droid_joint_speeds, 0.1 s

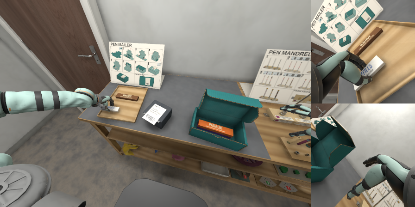R joints 17 27 42 116 100 -96 -1, 471 -400 1004, 53 25 -81, 74 34 58, 81, tips 13 -10 103, 18 89 104, 4 89 105. L joints 62 96 -79 114 60 -42 76, 477 408 871, 0 0 -100, -100 -8 0, 27, tips 13 -18 104, 18 -58 105, 3 -58 105. Torso joints 231. Base. Camera 148 21 1354, 65 19 -74, 24 -97 -3

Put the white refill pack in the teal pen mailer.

[0.00, 0.00, 0.00, 0.00, 0.00, 0.00, 0.00, 0.00, 0.000, 0.000, 0.000, 0.000, 0.000, 0.000, 0.000, 0.000, 0.000, 0.38, 0.29, 0.15, 0.23, 0.82, -0.32, -0.46, 0.85, 0.000, 0.000, 0.000, 0.000, 0.000, 0.000, 0.000, 0.000, 0.000, 0.000, 0.000, 0.000, 0.00]
